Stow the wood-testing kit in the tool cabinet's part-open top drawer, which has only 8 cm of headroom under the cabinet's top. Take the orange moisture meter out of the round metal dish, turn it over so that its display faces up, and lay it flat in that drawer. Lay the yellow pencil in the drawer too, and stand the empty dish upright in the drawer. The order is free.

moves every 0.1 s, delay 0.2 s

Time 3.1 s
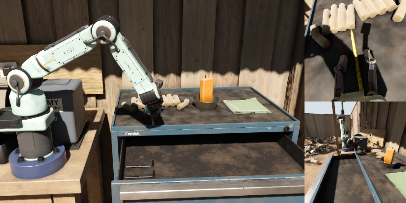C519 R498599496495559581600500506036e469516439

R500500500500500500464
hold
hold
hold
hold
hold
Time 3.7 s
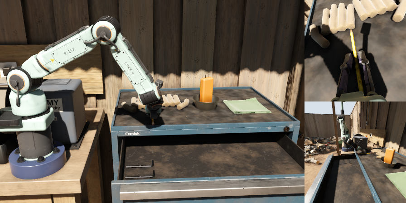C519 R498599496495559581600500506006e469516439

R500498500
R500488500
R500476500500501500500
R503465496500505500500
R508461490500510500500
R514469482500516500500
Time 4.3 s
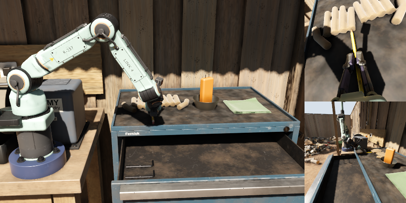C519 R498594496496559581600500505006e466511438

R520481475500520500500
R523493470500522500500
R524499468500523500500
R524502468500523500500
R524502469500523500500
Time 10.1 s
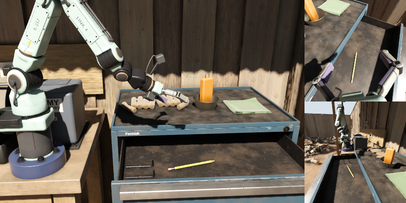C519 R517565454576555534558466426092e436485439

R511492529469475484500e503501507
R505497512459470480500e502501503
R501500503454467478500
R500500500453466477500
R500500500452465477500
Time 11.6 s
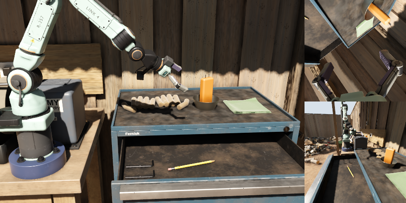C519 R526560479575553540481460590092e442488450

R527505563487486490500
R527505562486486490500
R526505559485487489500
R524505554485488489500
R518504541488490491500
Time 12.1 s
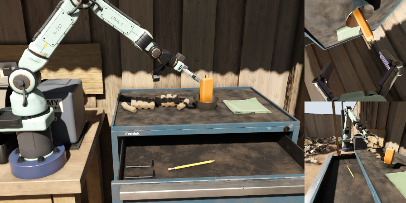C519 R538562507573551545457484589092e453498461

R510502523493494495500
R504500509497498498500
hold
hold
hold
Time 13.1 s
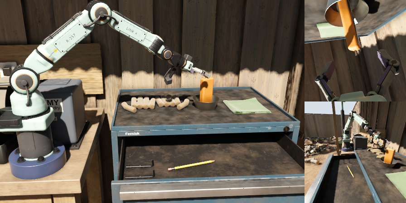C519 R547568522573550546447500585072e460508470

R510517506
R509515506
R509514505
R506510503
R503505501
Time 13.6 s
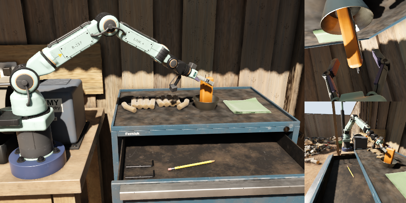C519 R552576525573550546447500585070e464516472

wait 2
R500500500500500500460
R500500500500500500460
R500500500500500500460
R500500500500500500460
R500500500500500500460
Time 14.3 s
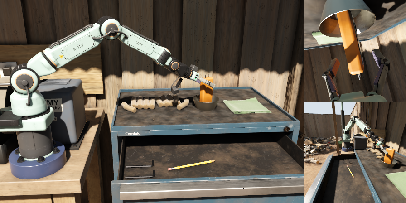C519 R553577525573550546447500585063e465517473

R500500500500500500463
hold
hold
R500498500
R500490500
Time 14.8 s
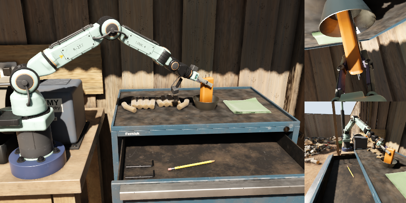C519 R553577525573550546447500585025e465517473

R500478500
R498466499500498500500
R494460496500496500500
R480468486500490500500
R465480476500485500500
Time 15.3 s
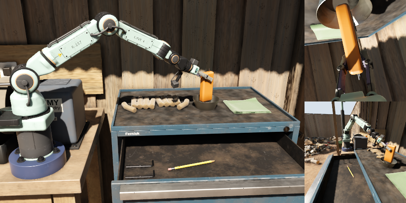C519 R552567525572550547445500583025e462512471

R453492469500482500500
R448497466500480500500e482471464
R447500465501480500500e484476465
R447502465501480500500e486482467
R448506467500480500500
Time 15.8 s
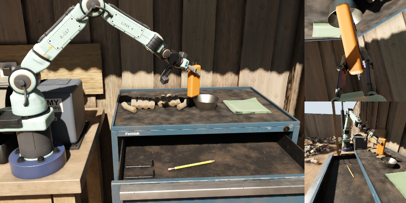C519 R533562512558550564426501567025e455498457

R452512469500480500500
R465524477500485500500
R479532486501490500500
R491527495
hold
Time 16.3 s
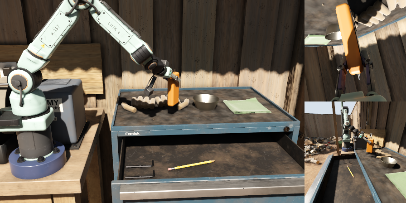C519 R516569500541550577411500547025e454497448

R499504500
hold
hold
R500505500
R500510500
R500513500
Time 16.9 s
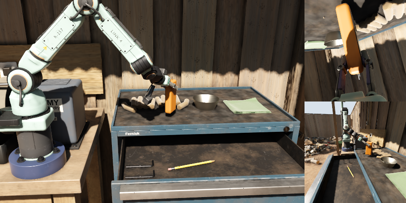C519 R515573499539550577411500545025e456499448

R500513500
R500509500
hold
hold
hold
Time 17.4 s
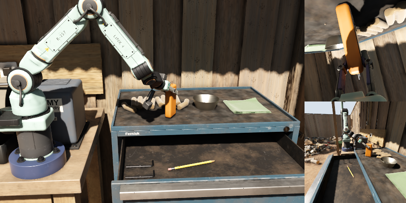C519 R515578499539550577411500545025e459502448

R500500500500500500540
R500500500500500500540
R500500500500500500540
R500500500500500500540
R500500500500500500540
R500500500500500500527
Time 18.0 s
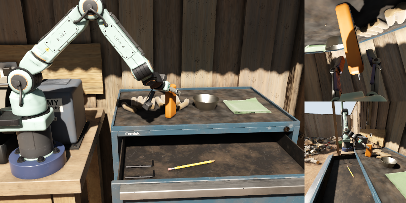C519 R515578499539550577411500545065e459502448

hold
hold
hold
hold
R500501500499504501500
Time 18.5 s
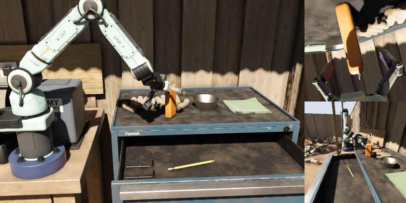C519 R515578499539550577411500545092e459502448

R499501502499511502500
R499501503499518502500
R499502503499522502500
R500502502499524502500
R500503501499524503500
R500503501499523503500
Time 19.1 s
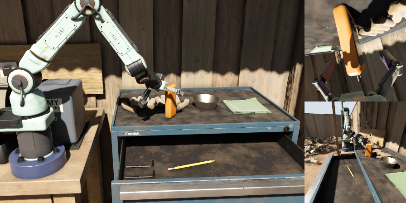C519 R515579500553552567422499563092e454497453

R500503500499523503500
R500503500499523503500
R500502500499524502500
R500503500499524502500
R500502500499524502500
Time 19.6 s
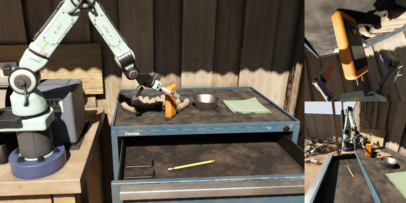C519 R515580500571556544449497586092e448494463

R500502500499524503500
R500502499499524503500e497506521
R500502499499524502500
R500503499499524502500
R500503500499524502500
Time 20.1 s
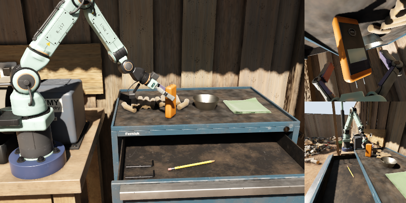C519 R515581501579559516483497598092e446496473

R500503500499524503500
R499503500499523503500
R499503500499523503500
R499504500499523502500
R500505500499523502500
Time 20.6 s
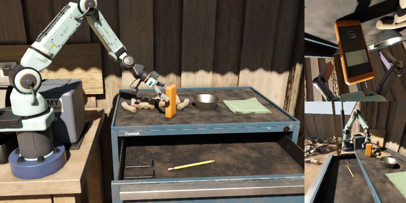C519 R515583501577562486519498598092e446501482

R499505500499519502500
hold
R500501500500505501500
R500500500
hold
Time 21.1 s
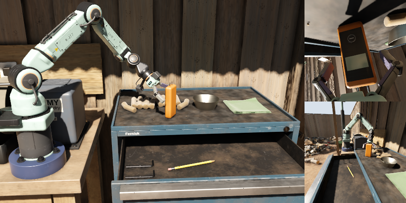C519 R514584500569564466544500590092e447507488

hold
R500500500500499500460
R500500500500499500460
R500500500500500500460
R500500500500500500460
R500500500500500500460
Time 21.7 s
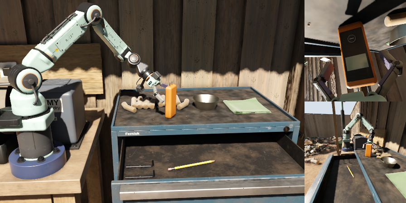C519 R514584500568564466545500589084e447507488

R500500500500500500460
R500501500500500500490
R500501500500500500490
R500494500500500500490
R500483500
R501468498501501500500
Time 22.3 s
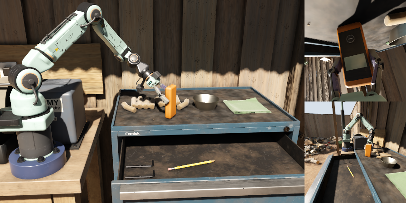C519 R514584500568564466545500589056e447507488

R502456495502502499500
R504456487506506498500
R507467475510510497500
R508482468514514497500
R508494467515515497500
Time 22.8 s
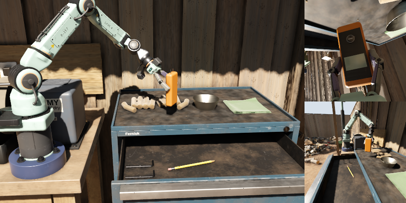C519 R515568496567566466550494586055e443498481

R508500470516516496500e507493477
R507503472516516496500
R507503473516516496500
R507503473516516496500
R507503473516516496500
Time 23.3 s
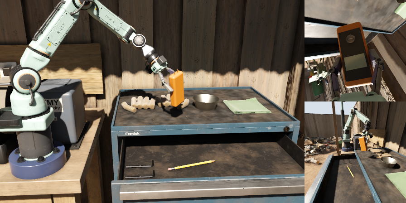C519 R519568483563570467568472568055e445494471

R507502473516516496500
R507502473516516496500
R507502473516516496500
R507503473516516496500
R507503473516516497500
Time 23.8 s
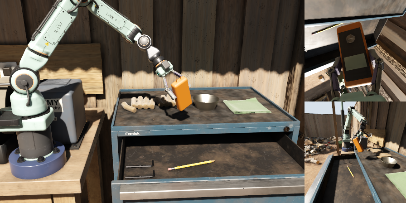C519 R522569471559575470579454540055e446493463

R507503473516516497500
R507502474516516496500
R507502474516516496500
R507502473516516496500
R507503473516516496500
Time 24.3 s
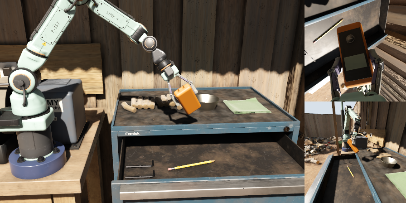C519 R526570460556579475582444508055e447492456

R507504473516516496500
R507505474516515496500
R507506474516515496500
R507508475516516496500
R506510475516516496500
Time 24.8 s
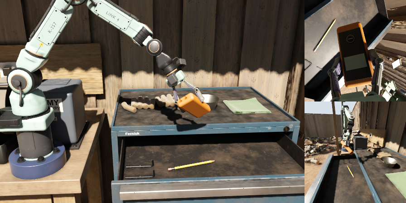C519 R529572448555581481577442474055e448492448

R506512476516516496500
R505515478516516496500
R505518480516516496500
R505520483516516496500
R504522486516516496500
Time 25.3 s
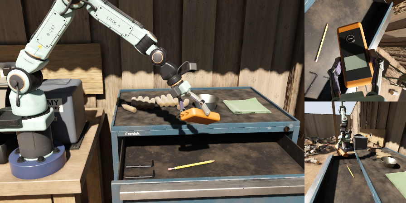C519 R532578438556582488564448443055e451495440

R503524488516516496500e510514480
R502525491516516496500
R502527493516516496500
R501527496516515496500
R501527498516515496500
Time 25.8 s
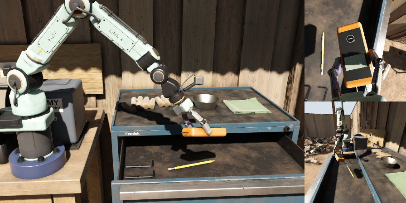C519 R533589433558581494544463418055e456501432

R500527499516516496500
R500528499516516496500
R500531500516516496500
R500537500516516496500
R500542500514514497500
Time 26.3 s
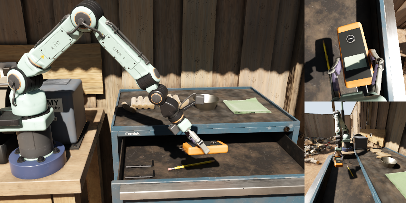C519 R534602432562578499520483404055e461509426

R499546500511510498500
R499538500
R499523500503502499500
hold
hold
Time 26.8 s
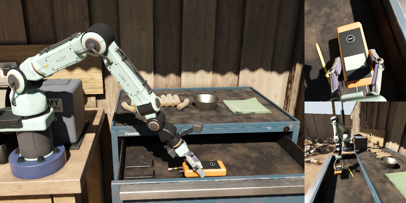C519 R534618432564577502506497400055e467522422

hold
R500506500
R500513500
R500519500
R500519500
R500513500
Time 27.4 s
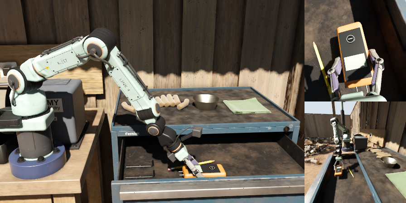C519 R534622432564576502506498400055e469525421

R500506500
hold
hold
R500501500500500500522
hold
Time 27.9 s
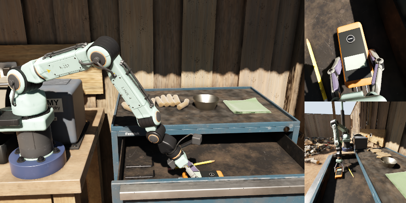C519 R534626432565576502506498400055e469528421

hold
hold
hold
hold
R497491500
R493475500
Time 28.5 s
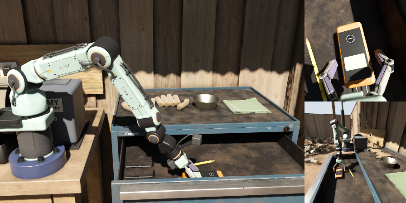C519 R534626432565576502506498400078e470528421

R487457500
R484445499499499500500
R481438500498496498500
R479436500498493497500e461447502
R478436501497491496500e457450504
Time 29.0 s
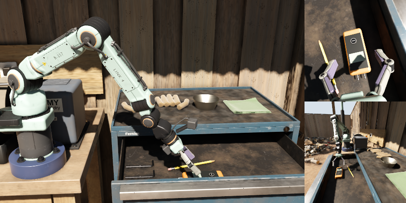C519 R528608432565576502508497400078e462512422

R479436504497490495500e454453508
R482439514496488495500
R486445528496488494500
R493458543496488494500
R501474555496488494500
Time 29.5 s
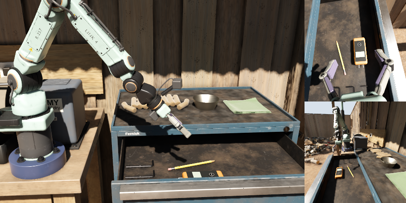C519 R520581436570571509523490403078e443492427

R507489564496488495500
R511498567496488495500
R512502568496488494500e521510517
R513503567496488494500
R512504567496488494500
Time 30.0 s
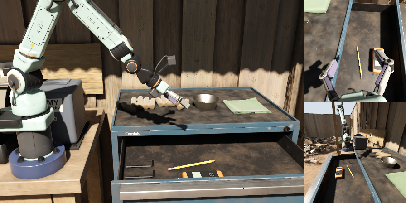C519 R522575463573566518539482410078e444490437

R512504567496488494500
R512504568497488494500
R513504568497488494500
R513504567496488494500
R512504567496488494500
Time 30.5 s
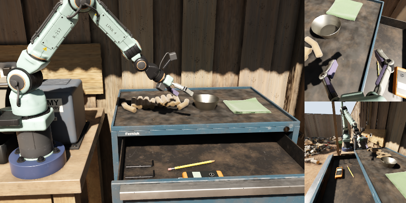C519 R527576493575560528552473419078e455497448

R512504567496489495500
R512504567497490495500
R512504564498492496500
R511504558
R508503544499497499500
